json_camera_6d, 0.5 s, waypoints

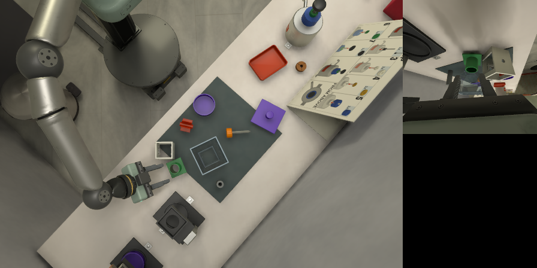R -125 129 975, 68 -15 72, -39 -91 17, 42. Camera 1072, -1 -11 -99
{"arm": {"position": [-0.125, 0.129, 0.975], "rotation": [-0.621, 0.396, 0.676, -0.388, -0.905, 0.174], "gripper": 0.042}}

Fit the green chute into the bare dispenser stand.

{"arm": {"position": [-0.125, 0.125, 0.988], "rotation": [-0.573, 0.215, 0.791, -0.289, -0.956, 0.051], "gripper": 0.042}}
